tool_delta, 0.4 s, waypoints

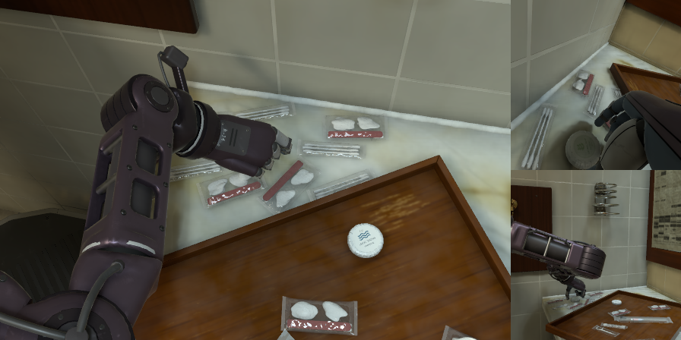R -49 666 370, 8 95 32, 97 0 -22, 39, tips 13 4 104, 13 74 105, 5 36 63, -8 34 56, -18 33 50. Camera 688, -7 89 45, 100 8 0

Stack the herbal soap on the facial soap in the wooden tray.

R500500511500500500471t500515500i500488500m500500500r500500500l500500500
